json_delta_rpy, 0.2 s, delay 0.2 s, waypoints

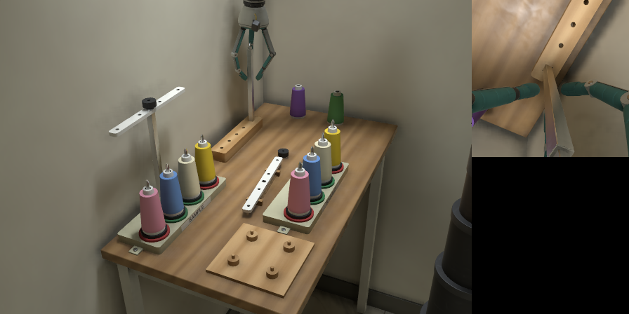R 728 -260 178, 6 1 -100, 98 17 7, 29, tips 0 -21 199, 18 10 199, -18 10 199. Base. Camera -115 875 714, 54 -68 -50, -79 -61 -4

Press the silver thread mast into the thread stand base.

{"arm": {"position": {"x": -0.2, "y": -0.2, "z": -15.5}, "rotation": {"roll": -0.2, "pitch": -0.6, "yaw": 0.0}, "grip": 0.12, "thumb": {"thumb_x": 0.0, "thumb_y": 3.6, "thumb_z": 0.0}, "index": {"index_x": -3.7, "index_y": -1.8, "index_z": 0.0}, "middle": {"middle_x": 3.7, "middle_y": -1.8, "middle_z": 0.0}}, "base": {"forward": 0.0, "left": -0.7, "turn_left": 0.0}}
